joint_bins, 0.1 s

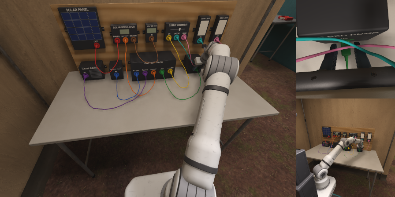R joints 29 50 56 19 49 -38, 778 -337 53, 49 0 -87, 0 -100 0, 32. Torso joints 274. Base. Head -8 44. Camera 5 138 550, 71 -10 -70, -14 -99 0

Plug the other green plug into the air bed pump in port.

129 124 133 129 127 127 74 128 128 128 128 128 128
